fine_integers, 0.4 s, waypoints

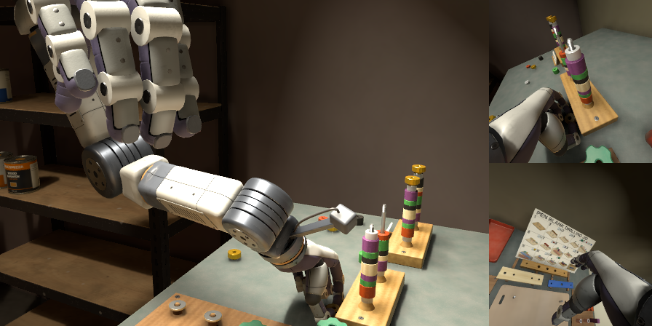R 633 53 355, 0 0 -100, 100 0 0, 96, tips 15 -12 123, 21 106 124, 4 106 125, -13 107 122, -28 104 102. L 526 437 -2, 29 10 -95, 32 -95 0, 8, tips 18 -30 106, 18 -63 108, 7 -44 67, -10 -41 60, -21 -40 54. Camera 870 -72 387, -70 67 -25, 69 72 0
63328,5306,35536,-22205,-22218,4,9600,1496,-1202,12307,2111,10563,12424,395,10632,12533,-1254,10667,12163,-2813,10436,10223,52568,43712,-249,-30143,-5018,-4764,823,1797,-3004,10634,1813,-6264,10808,655,-4390,6679,-969,-4104,5955,-2141,-4043,5399

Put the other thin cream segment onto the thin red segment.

63330,5315,35564,-22209,-22215,4,9600,1492,-1200,12307,2112,10562,12425,393,10631,12533,-1256,10665,12164,-2814,10435,10224,50407,44254,4401,-30713,-2426,-4864,669,1697,-3004,10534,1813,-5964,10608,655,-4391,6724,-967,-4168,5962,-2101,-4038,5404
